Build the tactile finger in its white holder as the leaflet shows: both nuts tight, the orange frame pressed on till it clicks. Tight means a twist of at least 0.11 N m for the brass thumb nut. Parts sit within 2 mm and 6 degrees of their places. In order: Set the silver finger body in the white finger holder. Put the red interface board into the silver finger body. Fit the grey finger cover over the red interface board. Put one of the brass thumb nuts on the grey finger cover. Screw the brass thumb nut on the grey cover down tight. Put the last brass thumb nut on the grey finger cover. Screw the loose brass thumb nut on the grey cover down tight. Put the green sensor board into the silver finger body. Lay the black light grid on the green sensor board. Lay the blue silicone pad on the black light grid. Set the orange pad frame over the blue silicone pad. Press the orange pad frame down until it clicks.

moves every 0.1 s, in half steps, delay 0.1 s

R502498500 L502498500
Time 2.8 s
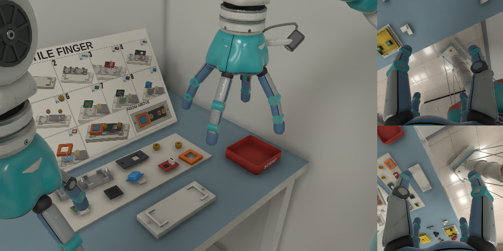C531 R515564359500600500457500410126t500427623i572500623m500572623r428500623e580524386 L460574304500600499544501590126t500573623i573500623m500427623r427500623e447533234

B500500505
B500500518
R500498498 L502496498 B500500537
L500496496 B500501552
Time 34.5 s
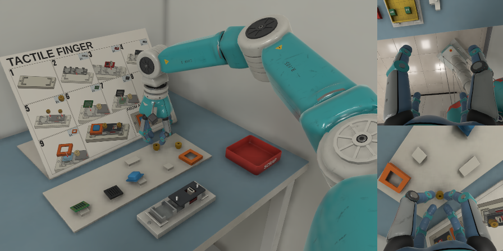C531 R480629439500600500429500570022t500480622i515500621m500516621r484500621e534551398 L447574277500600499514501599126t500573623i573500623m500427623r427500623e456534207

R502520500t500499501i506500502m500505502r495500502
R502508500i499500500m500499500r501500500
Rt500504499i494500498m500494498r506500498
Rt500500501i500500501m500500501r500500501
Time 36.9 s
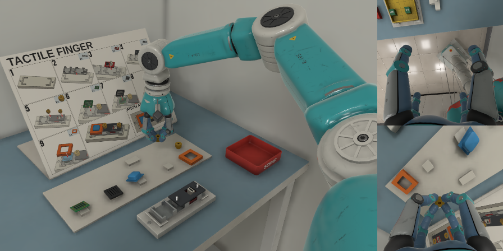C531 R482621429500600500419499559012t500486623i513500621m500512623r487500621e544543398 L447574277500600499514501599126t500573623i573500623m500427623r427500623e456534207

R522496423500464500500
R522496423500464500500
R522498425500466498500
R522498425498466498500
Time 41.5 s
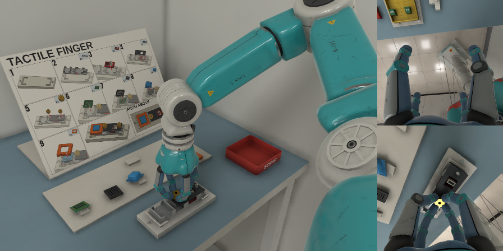C531 R495625383500600500540500408012t500486623i513500621m500512623r487500621e556536396 L447574277500600499514501599126t500573623i573500623m500427623r427500623e456534207

R502498502500612500500m499484491
R500498500500612500500m498484490
R500498500500612500500m498484490
R500498500500612500500m498484491
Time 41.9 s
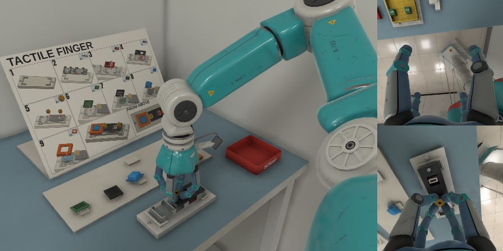C531 R495625383500600500449500414012t500486623i513500621m500512623r487500621e556536396 L447574277500600499514501599126t500573623i573500623m500427623r427500623e456534207

R502498500500604500500m498484491
R502498500500566500500m498484491
Rm498484491
Rm498484491
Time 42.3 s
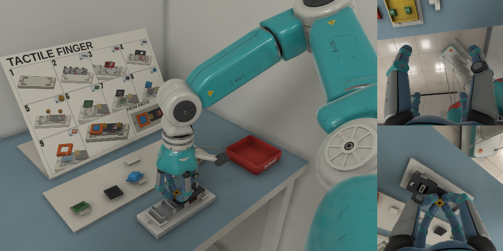C531 R495625383501600500414501449012t500486623i513500621m500512623r487500621e556536396 L447574277500600499514501599126t500573623i573500623m500427623r427500623e456534207

Rm498484491
Rt500508495i492500496m499488493r508500496
Rt500503499i497500499m500496498r503500499
Rt500499500i501500500m500501500r499500500
Rt500498500i502500500m500502500r498500500
Rt500497500i503500500m500503500r497500500
Rt500497500i503500500m500503500r497500500
hold
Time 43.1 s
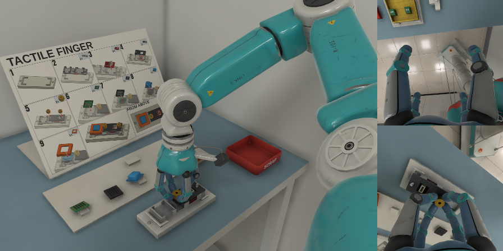C531 R495625383501600500414501449018t500483623i515500621m500515623r484500621e556536396 L447574277500600499514501599126t500573623i573500623m500427623r427500623e456534207

Rt500498500i502500501m500504500
R500498500500494502500t500498500i502500501r499500501
R500498500500458500500i502500501m500503500r498500501
R502498500500418500500i502500501
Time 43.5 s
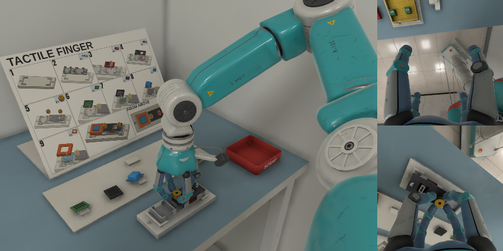C531 R495625383500600500417500444024t500481623i518500622m500518623r482500622e556536396 L447574277500600499514501599126t500573623i573500623m500427623r427500623e456534207

R502498500500400500500i502500501
R502496500500396500500r499500501
R502496500500394500500
R502498500500396500500
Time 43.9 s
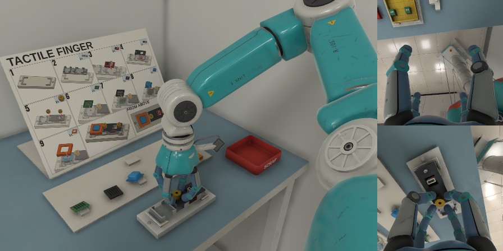C531 R495625383500600500476500403026t500480623i520500623m500520623r480500623e556535396 L447574277500600499514501599126t500573623i573500623m500427623r427500623e456534207

R500498500502394500500
R500498500502396500500
R502498498500396498500
R502498498500394498500
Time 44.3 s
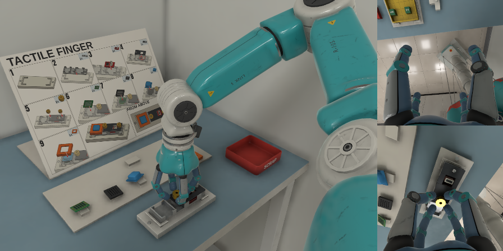C531 R495625383500600501543501410026t500480623i520500623m500520623r480500623e556536396 L447574277500600499514501599126t500573623i573500623m500427623r427500623e456534207

R502498500500394500500
R502496500500396500500
R502496500500396500500
R500498500500394500500
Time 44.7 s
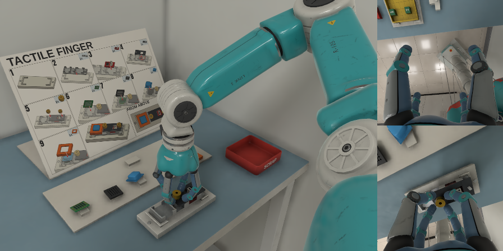C531 R495625383500600501594500466026t500480623i520500623m500520623r480500623e556536396 L447574277500600499514501599126t500573623i573500623m500427623r427500623e456534207

R500498500500396500500
R502498500500396498500
R502498500500396498500
R502498500500396500500
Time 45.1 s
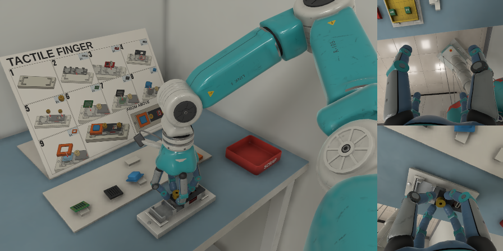C531 R495625383500600501590499543026t500480623i520500623m500520623r480500623e556536396 L447574277500600499514501599126t500573623i573500623m500427623r427500623e456534207

R502496500500396500500
R500496500500394500500
R500498500500396500500
R502498500500396500500
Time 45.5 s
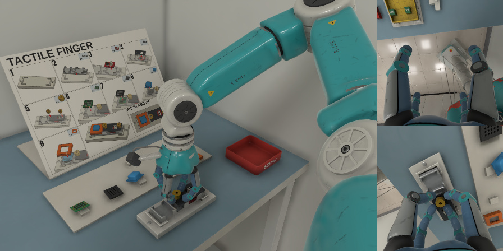C531 R495625383500600501525499597026t500480623i520500623m500520623r480500623e556536396 L447574277500600499514501599126t500573623i573500623m500427623r427500623e456534207

R502498500500396498500
R502498500500394498500
R502498500500394500500
R500496500500394500500
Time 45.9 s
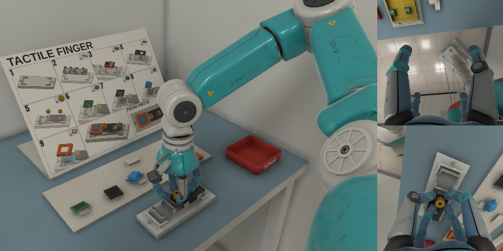C531 R495625383500600500449500586026t500480623i520500623m500520623r480500623e556536396 L447574277500600499514501599126t500573623i573500623m500427623r427500623e456534207

R500496498500396498500
R502498500500396498500
R502498500500394500500
R502498500500402500500
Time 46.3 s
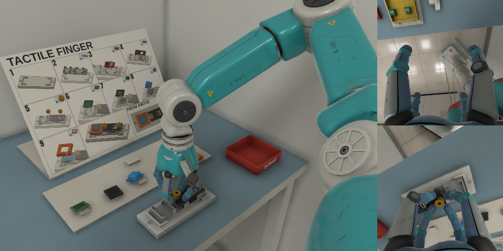C531 R495625383501600501403500525026t500480623i520500623m500520623r480500623e556536396 L447574277500600499514501599126t500573623i573500623m500427623r427500623e456534207

R502498500500440500500
R500498500500478500500
R500496500500496500500
hold
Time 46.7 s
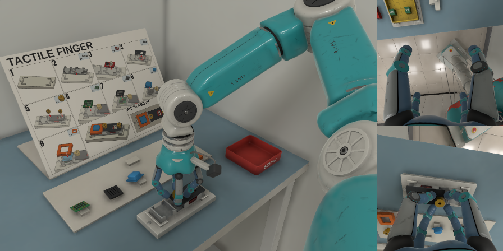C531 R495625383500600500401500489026t500480623i520500623m500520623r480500623e556536396 L447574277500600499514501599126t500573623i573500623m500427623r427500623e456534207

hold
hold
R502496502500502502500t500504500i496500500m500496500r505500500
Ri495500500
Rt500505500m500495500r506500500
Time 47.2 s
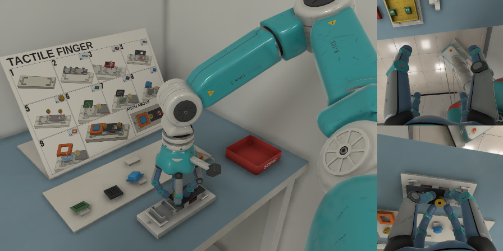C531 R495625383500600501401500489023t500482623i519500623m500519623r482500623e556535396 L447574277500600499514501599126t500573623i573500623m500427623r427500623e456534207

Rt500505500i495500500m500495500r506500500
Rt500505500i495500500m500495500r506500500
Rt500499500i499500500m500495500r502500500
Rt500503498i496500498m500496498r505500497
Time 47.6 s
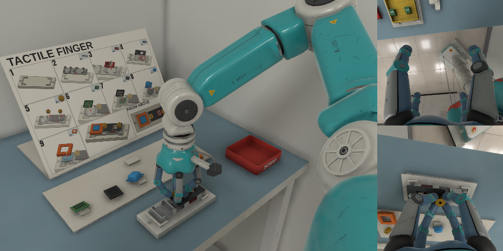C531 R495625383500600501401500489016t500485624i515500624m500514624r486500625e556535395 L447574277500600499514501599126t500573623i573500623m500427623r427500623e456534207

Rt500506496i490500495m500491495r510500494
Rt500511495i486500492m500488492r515500492
Rt500507497i490500495m500492495r510500495
R502498500500508500500
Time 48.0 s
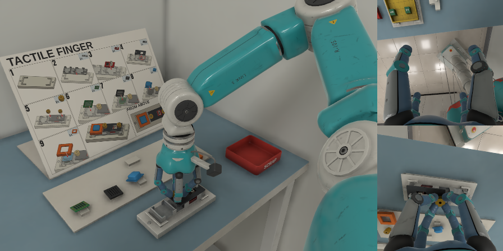C531 R495625383500600500401500489014t500486623i514500623m500513622r487500623e556535396 L447574277500600499514501599126t500573623i573500623m500427623r427500623e456534207

R502498500500546500500m500492496r510500495
R502498500498588500500i490500495m500491496
R500498500498608500500
R500498500500610500500t500507497r511500495
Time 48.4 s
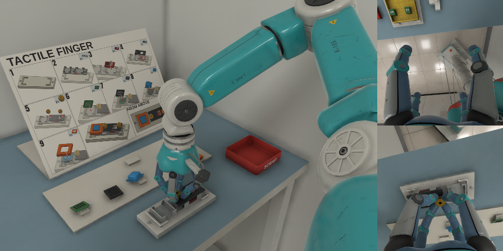C531 R495625383500600500405500533014t500486623i514500623m500513622r487500623e556535396 L447574277500600499514501599126t500573623i573500623m500427623r427500623e456534207

R502498498500612500500
R502498500500612500500m500490495r511500494
R502498500500612502500t500508496i488500494r512500493
R500498500500612502500m500489494r513500493
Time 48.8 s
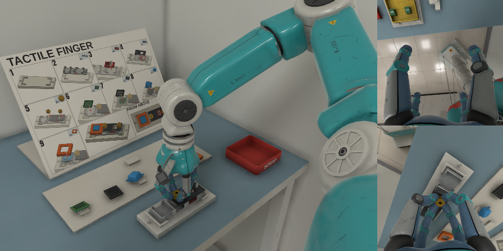C531 R495625383500600500471500596013t500486623i514500623m500513623r487500623e556535396 L447574277500600499514501599126t500573623i573500623m500427623r427500623e456534207

R500498500500612500500i487500493m500488494
R500498500500612500500
R500498500500612502500
R502498500500614502500
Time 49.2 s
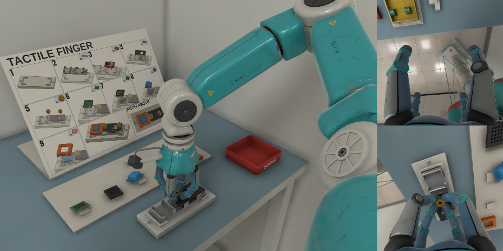C531 R495625383500600500542500591013t500487623i514500623m500513622r487500623e556536396 L447574277500600499514501599126t500573623i573500623m500427623r427500623e456534207

R502498500500612500500
R500498500500610500500
R500498500500612500500
R500498500500612502500
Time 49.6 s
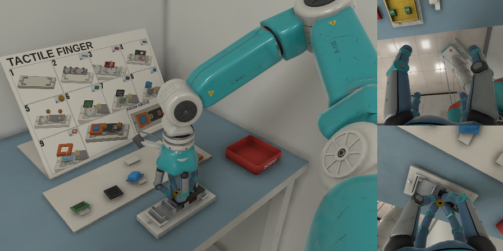C531 R495625383500600500598500520013t500487623i514500623m500513622r487500623e556535396 L447574277500600499514501599126t500573623i573500623m500427623r427500623e456534207

R502498500500612502500
R502498500500612500500
R500498500498614500500
R502498500498612500500
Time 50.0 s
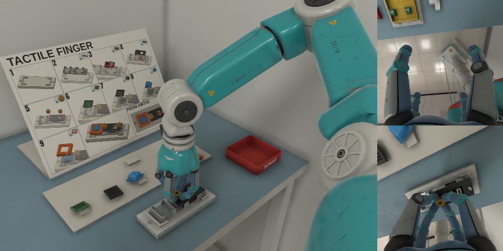C531 R495625383500600500580500440013t500487623i514500623m500513622r487500623e556535396 L447574277500600499514501599126t500573623i573500623m500427623r427500623e456534207

R502498500500612500500
R502498500500612500500
R502498500500612500500
R502498500500612500500
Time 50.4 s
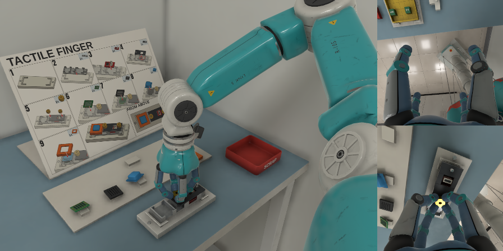C531 R495625383500600500510500400013t500487623i514500623m500513622r487500623e556535396 L447574277500600499514501599126t500573623i573500623m500427623r427500623e456534207

R502498500500612500500
R502498500500612500500
R502498500500614500500
R502498500500604500500
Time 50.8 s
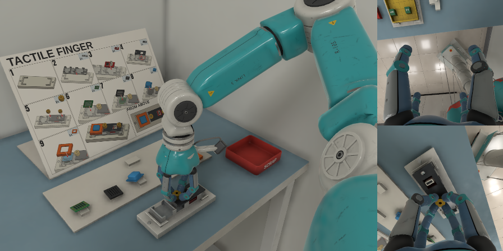C531 R495625383500600501432501427013t500487623i514500623m500513622r487500623e556535396 L447574277500600499514501599126t500573623i573500623m500427623r427500623e456534207

R502498500500564500500
R502498500500524502500
hold
hold
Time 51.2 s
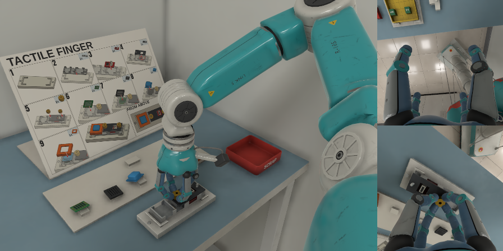C531 R495625383500600501414500449013t500487623i514500623m500513622r487500623e556535396 L447574277500600499514501599126t500573623i573500623m500427623r427500623e456534207

Rt500507497i490499496m500491496r510499496
Rt500502499i497500499m500497499r503500499
Rt500499500i501500500m500501500r499500500
Rt500498500i502500500m500502500r498500500
Rt500497500i503500500m500503500r497500500
Rt500496500i504500500m500504500r496500500
hold
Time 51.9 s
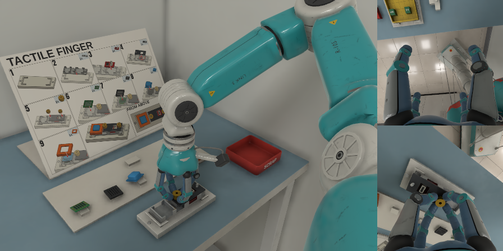C531 R495625383500600501414500449019t500484623i516500623m500516623r485500623e556535396 L447574277500600499514501599126t500573623i573500623m500427623r427500623e456534207

Rt500497500m500503500r496500500
Ri502500500m500502500
hold
R500498500500494500500m500501500
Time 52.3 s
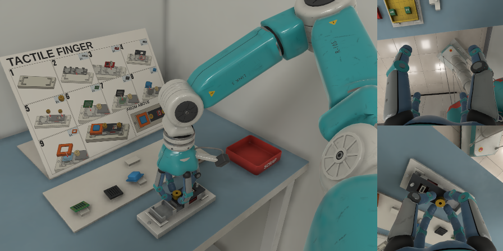C531 R495625383500600501414500449025t500480623i519500623m500519623r481500623e556535396 L447574277500600499514501599126t500573623i573500623m500427623r427500623e456534207

R500498500500458500500
R502496500500418500500
R502496500500400498500
R502498498500396498500
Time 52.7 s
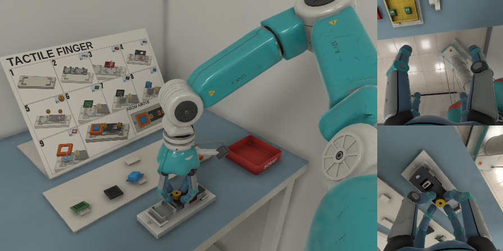C531 R495625383500600500441500419026t500480623i520500623m500520623r480500623e556535396 L447574277500600499514501599126t500573623i573500623m500427623r427500623e456534207

R500498500500394500500
R502498500500394500500
R502496500500396500500
R502498500500396500500
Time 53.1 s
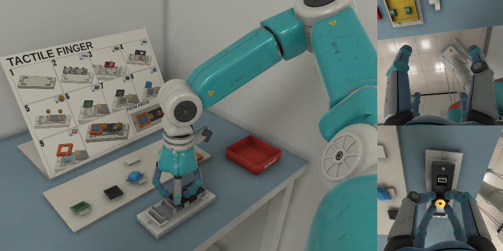C531 R495625383500600500526500403026t500480623i520500623m500520623r480500623e556535396 L447574277500600499514501599126t500573623i573500623m500427623r427500623e456534207

R500498500500396500500
R500498500500394500500
R502496500500396500500
R502496500500396502500
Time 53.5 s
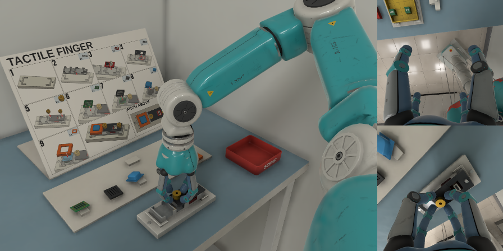C531 R495625383501600500581500441026t500480623i520500623m500520623r480500623e556536396 L447574277500600499514501599126t500573623i573500623m500427623r427500623e456534207

R502498500500394502500
R502498500502394500500
R500498500502396500500
R500498498500398500500
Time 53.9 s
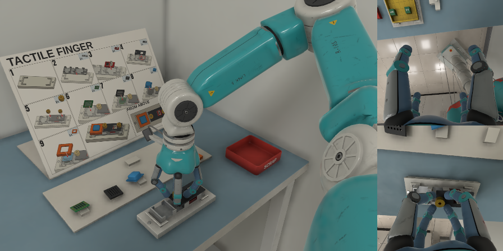C531 R495625383500600500599500515026t500480623i520500623m500520623r480500623e556535396 L447574277500600499514501599126t500573623i573500623m500427623r427500623e456534207

R502498500500396500500
R502498500500394500500
R502496500500396500500
R500496500500396500500
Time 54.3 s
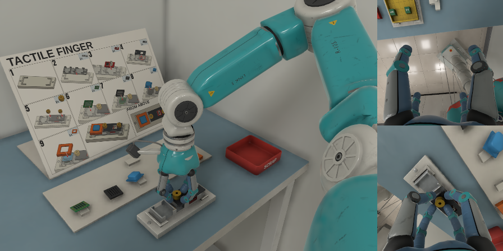C531 R495625383500600500560500580026t500480623i520500623m500520623r480500623e556535396 L447574277500600499514501599126t500573623i573500623m500427623r427500623e456534207

R500498500500394500500
R502498500500396500500
R502498500502396500500
R502498498502396500500
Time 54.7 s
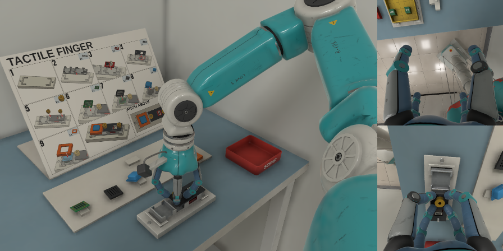C531 R495625383500600500486500599026t500480623i520500623m500520623r480500623e556535396 L447574277500600499514501599126t500573623i573500623m500427623r427500623e456534207

R502498498500396500500
R502498500500394500500
R500496502500396500500
R500496500500396498500
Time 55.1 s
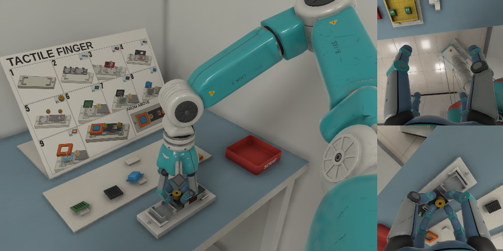C531 R495625383500600500420500560026t500480623i520500623m500520623r480500623e556535395 L447574277500600499514501599126t500573623i573500623m500427623r427500623e456534207

R502498500502396500500
R502498500500402500500
R502498500500438500500
R500498498500478500500
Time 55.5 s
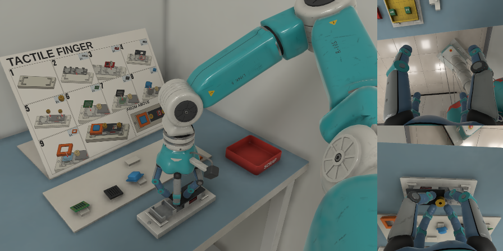C531 R495625383500600500400500490026t500480623i520500623m500520623r480500623e556535396 L447574277500600499514501599126t500573623i573500623m500427623r427500623e456534207

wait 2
R502496500
Rt500504500i496500500m500496500r505500500
R502496500t500505500i495500500r506500500
Ri495500500m500495500
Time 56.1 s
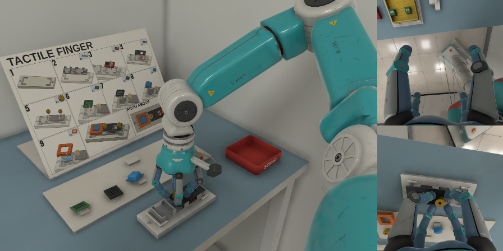C531 R495625383500600500401500489023t500482623i519500623m500519623r482500624e556535396 L447574277500600499514501599126t500573623i573500623m500427623r427500623e456534207

Rt500505500i495500500m500495500r506500499
Rt500505500i495500500m500495500r506500499
Rt500499500i494500500m500495500r501500499
Rt500503498i495500497m500495497r506500497
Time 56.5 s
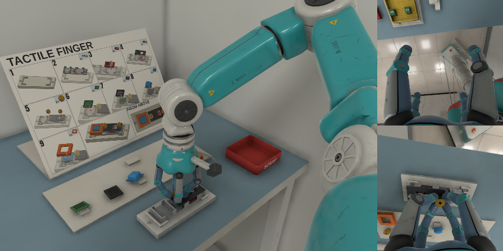C531 R495625383500600500401500489016t500485624i515500624m500515624r485500624e556535395 L447574277500600499514501599126t500573623i573500623m500427623r427500623e456534207

Rt500507496i490500494m500490494r511500494
R502498500500506500500
R502498500500546500500i491500495m500492496
R502496500500588500500
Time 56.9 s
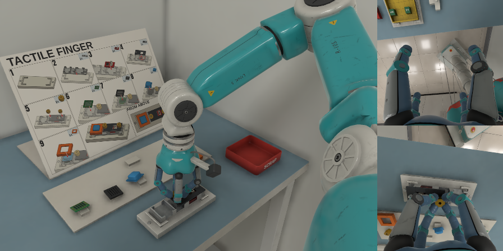C531 R495625383500600500400500495014t500486623i514500623m500514623r486500623e556535396 L447574277500600499514501599126t500573623i573500623m500427623r427500623e456534207

R500496500500608500500
R500496500500612500500
R502498500500612502500
R502498500500612502500i490500495m500491495r511500495
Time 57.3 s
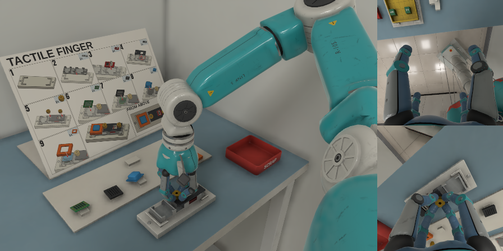C531 R495625383500600500426500567014t500486623i514500623m500514623r486500623e556535396 L447574277500600499514501599126t500573623i573500623m500427623r427500623e456534207

R502496500500614500500i491500495
R500498500500612500500t500507496i489500494m500490495r512500494
R500498500500612500500t500506497i491500495m500491496r510500495
R502496500500612502500t500507496i490500495m500490495r512500494
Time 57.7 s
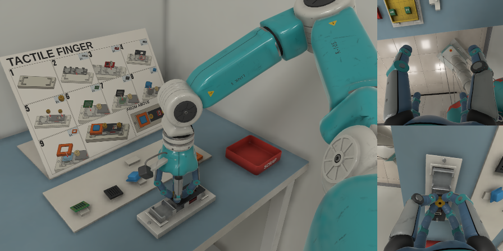C531 R495625383500600500501500600014t500486623i513500623m500513622r486500623e556536396 L447574277500600499514501599126t500573623i573500623m500427623r427500623e456534207

R502496500500612502500t500506497i492500496m500492496r510500495
R502496500500612500500t500507497i490500496m500491496r511500495
R500498500498614500500t500506497i491500496m500492496r509500495
R500498500500612502500t500507497i490500495m500491495r511500495
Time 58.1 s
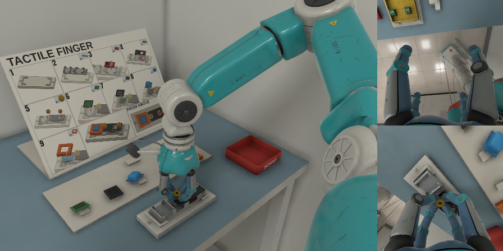C531 R495625383500600500582500558014t500486623i514500623m500514623r486500623e556535396 L447574277500600499514501599126t500573623i573500623m500427623r427500623e456534207

R502496500500610502500t500506497i491500495m500492496r510500495
R502498500500612500500m500491496
R502498498500612500500m500492496
R500498500500612500500
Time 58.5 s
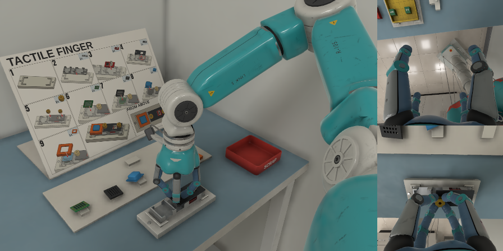C531 R495625383500600500599500489014t500486623i514500623m500514623r486500623e556535396 L447574277500600499514501599126t500573623i573500623m500427623r427500623e456534207

R500496500500612500500t500507497i489499495m500490495r511499495
R502496500500612500500t500506497i491499496m500492496r509499496
R502498500500612502500t500507497i490499495m500491496r511499495
R502498500500614502500t500506497i491499496m499492496r510499496
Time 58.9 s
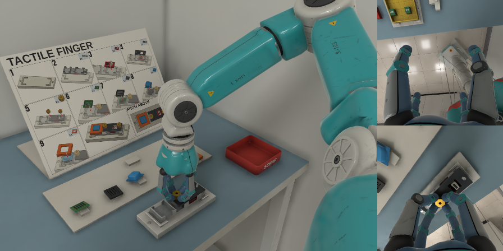C531 R495625383500600500558500419014t500486623i514500623m500514622r486500623e556535396 L447574277500600499514501599126t500573623i573500623m500427623r427500623e456534207

R502496500498612500500t500507497i490499495m499491496r511499495
R500498500498612500500t500506497i491499496m499492496r510499495
R500498500500612500500t500507496i490499495m499490495r511499494
R502498500500614500500t500506497i491499496m499492496r509499495
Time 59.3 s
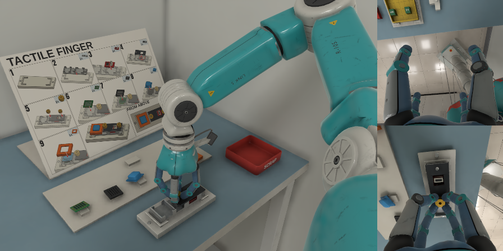C531 R495625383500600500479500402014t500486623i514500623m500514623r487500623e556535395 L447574277500600499514501599126t500573623i573500623m500427623r427500623e456534207

R502498500500612500500i490499495m499491496r510499495
R502498500500604500500i490499495r510499495
R502498498500566500500i491499496m499492496r509499496
Ri491499496r509499496
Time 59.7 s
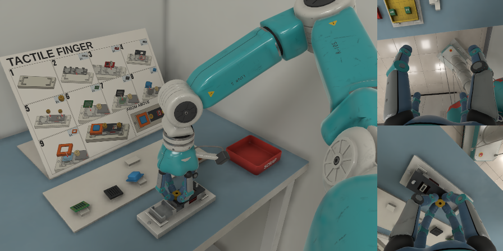C531 R495626383500600501415501447014t500486623i514500623m500514623r487500623e556535396 L447574277500600499514501599126t500573623i573500623m500427623r427500623e456534207

Ri491499496r509499496
Ri491499496r509499496
Rt500504498i493499497m500494497r507499497
Rt500501499i498500499m500498499r503500499
Rt500499500i501500500m500501500r499500500
Rt500498500i502500500m500502500r498500500
Rt500497500i503500500m500503500r497500500
Rt500496500i504500500m500504500r496500500
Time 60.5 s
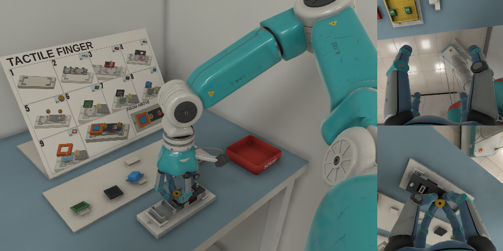C531 R495626383500600500414501448018t500484623i516500623m500516623r484500623e556536396 L447574277500600499514501599126t500573623i573500623m500427623r427500623e456534207

hold
Ri503500500m500503500r496500500
Rt500499500i502500500r498500500
Rt500499500
R500496500500494500500i501500500
